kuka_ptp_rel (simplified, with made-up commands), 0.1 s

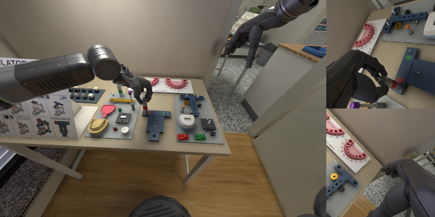R joints 136 64 -86 95 -90 92 -149, 507 -358 1107, 0 0 -100, 100 0 0, 96, tips 15 -12 123, 21 106 124, 4 106 125, -13 107 122, -28 104 102. L joints 112 26 -92 95 89 -57 18, 541 -17 920, 1 1 -100, -59 80 0, 13, tips 15 -34 124, 25 -63 126, 5 -61 125, -9 -41 58, -21 -41 52. Torso joints 170. Base. Camera 172 -19 1250, 67 -16 -72, -20 -98 4

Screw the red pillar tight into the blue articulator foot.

R: PTP_REL {A1 0.25, A2 -0.11, A3 0.11, A4 -0.18, A5 0.07, A6 0.22, A7 -0.07}
L: PTP_REL {A1 -3.68, A2 -1.56, A3 5.71, A4 -4.64, A5 4.18, A6 -5.59, A7 -14.23}
L: GRIP(0.5)
SET_torso({t1 -1.5})
